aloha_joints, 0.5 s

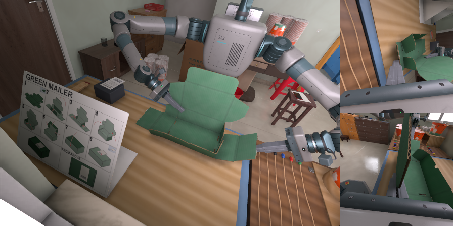R joints 93 56 -118 115 -25 26 -88, 517 -100 82, 1 89 -46, 100 -1 0, 3. L joints 60 57 -55 95 -66 76 30, 607 249 100, 0 -72 -69, 0 -69 72, 0. Torso joints 606. Base. Camera 1110 28 585, -71 -22 -67, -40 91 13
[1.045, 0.987, -0.952, 1.650, -1.152, 1.318, 0.527, 0.00, 1.624, 0.985, -2.051, 2.013, -0.431, 0.458, -1.535, 0.02, 0.606, 0.000, 0.000, 0.000]

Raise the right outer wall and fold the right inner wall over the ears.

[1.056, 0.968, -0.942, 1.673, -1.144, 1.306, 0.567, 0.00, 1.675, 0.943, -2.123, 2.011, -0.436, 0.432, -1.517, 0.00, 0.607, 0.000, 0.000, 0.000]
